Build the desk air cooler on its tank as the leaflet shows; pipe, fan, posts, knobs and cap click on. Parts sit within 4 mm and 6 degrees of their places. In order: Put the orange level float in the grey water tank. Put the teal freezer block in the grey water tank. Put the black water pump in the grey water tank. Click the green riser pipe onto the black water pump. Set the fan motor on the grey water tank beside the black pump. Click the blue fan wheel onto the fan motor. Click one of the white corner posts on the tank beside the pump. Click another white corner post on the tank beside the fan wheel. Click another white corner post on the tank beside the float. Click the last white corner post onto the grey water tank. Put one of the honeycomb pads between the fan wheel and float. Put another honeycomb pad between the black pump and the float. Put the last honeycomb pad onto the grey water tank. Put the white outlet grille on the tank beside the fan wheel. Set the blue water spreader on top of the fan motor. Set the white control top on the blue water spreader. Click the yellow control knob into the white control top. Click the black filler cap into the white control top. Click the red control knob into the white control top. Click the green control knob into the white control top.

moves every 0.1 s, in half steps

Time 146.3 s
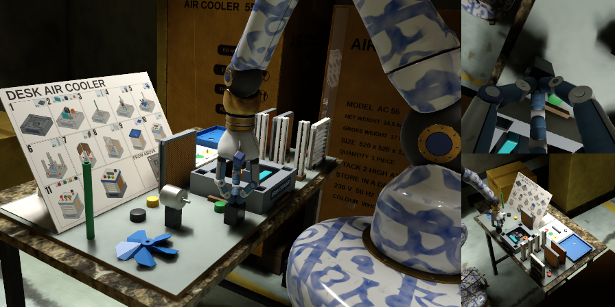C519 R509595449500600500414500551003t500490647i507504647m491505647e536466407

Rm526485479
R500494500i476486480
R499468502
R498438512
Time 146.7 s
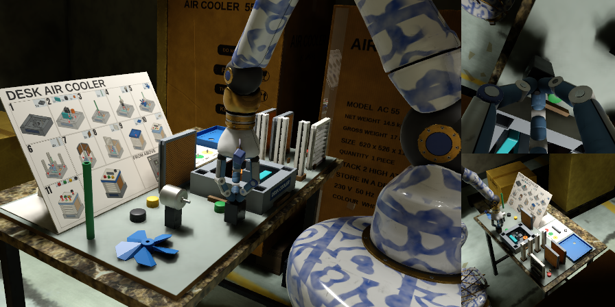C519 R509592450500600500414500551002t500490646i507504646m492505647e537465406

R496420541
R492418576500502500500
R486434608
R484458624
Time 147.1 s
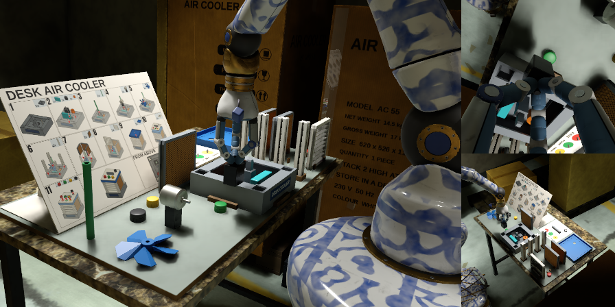C519 R507575465500600500414500552002t500491646i507504646m492505647e541464407

R484484626503502499500
R487508617
R491544584
R492572550e472554547
